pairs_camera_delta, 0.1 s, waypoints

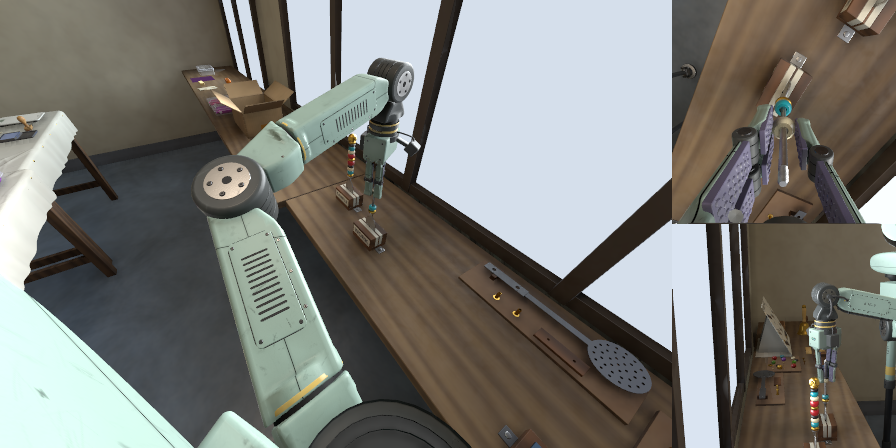R 103 -96 639, 0 73 68, 50 -59 63, 19. Base. Camera 1337, 0 -73 -68

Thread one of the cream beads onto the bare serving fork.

position x=+0 y=+20 z=+19 rotation rx=+0.0 ry=+0.1 rz=-0.1 grip=-10 | base forward=+0 left=+0 turn_left=+0.0
